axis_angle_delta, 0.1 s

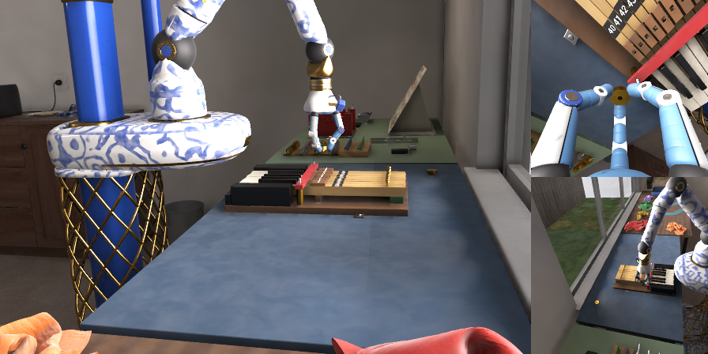R 406 138 878, 0 1 -100, -98 -18 0, 21, tips 0 -18 146, 17 10 146, -15 10 146. Base. Camera 603 -1296 1137, -24 94 -23, 97 23 -5

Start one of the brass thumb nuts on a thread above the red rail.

position: -1.8 -1.8 -0.6; rotation: 0.00 0.00 1.00 12.5; gripper: 0.6; thumb: 0.0 1.3 -0.6; index: -1.5 -1.1 -0.8; middle: 1.4 -1.1 -0.8
base: 0.0 0.0 0.0
